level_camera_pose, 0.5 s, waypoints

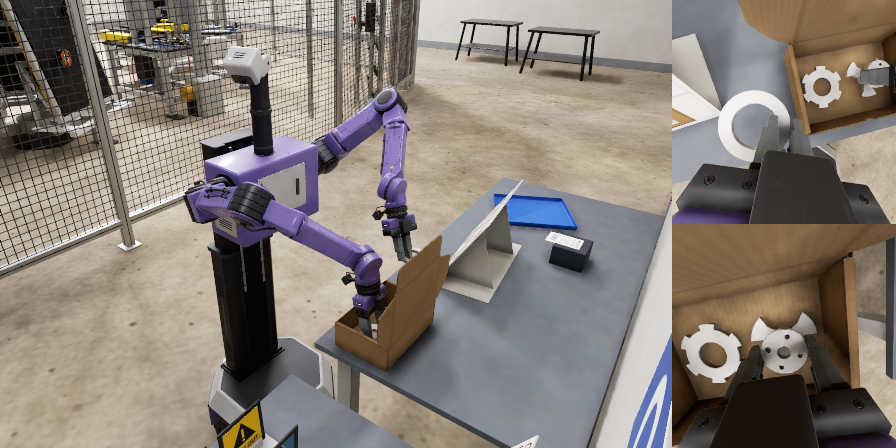R 108 900 1054, 15 98 -12, -62 0 -78, 57. L 211 793 1266, 20 91 -36, -87 0 -49, 17. Base. Camera 1733, 0 47 88, 100 0 0
R527725514515598488438500422057 L553698566520591464413500451017 B500500500

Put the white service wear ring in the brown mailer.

R527732514516598488438500421047 L553698566520591464413500451000
